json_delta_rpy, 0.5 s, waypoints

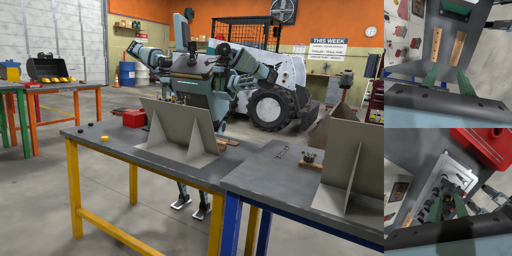R 388 -23 1008, -1 0 -100, -69 -73 0, 29. L 381 360 1098, 0 1 -100, -100 0 0, 46. Base. Camera 1659 1010 1269, -81 -52 -27, -55 83 6

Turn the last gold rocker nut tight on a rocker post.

{"right": {"position": {"x": 1.2, "y": 0.1, "z": 0.5}, "rotation": {"roll": 0.0, "pitch": 0.0, "yaw": 63.0}}, "left": {"position": {"x": 0.3, "y": -0.6, "z": -0.2}}}
